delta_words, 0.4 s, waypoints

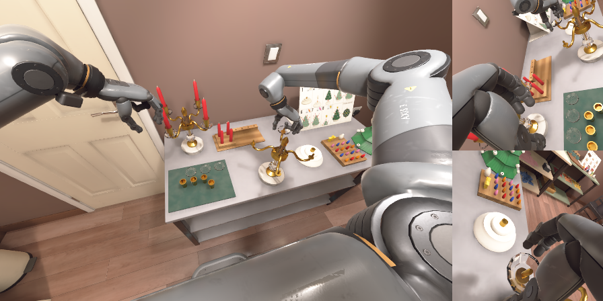R 271 471 527, 1 100 -3, 97 -1 -24, 71, tips 17 3 124, 28 90 125, 6 90 125, -13 40 66. L -223 279 336, 0 100 2, -71 1 -70, 39, tips 17 -19 124, 26 -75 125, 6 -75 125, -13 -40 67. Base. Head -16 50. Camera 689, 0 77 64, 100 0 0

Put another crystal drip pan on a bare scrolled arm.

R left 13 up 36 near 3 ccw 6 open 1t500500500i500500500m500500500r500500501 L right 0 open 1t500500500i500500500m500500500r500500500 B500500500 E500500
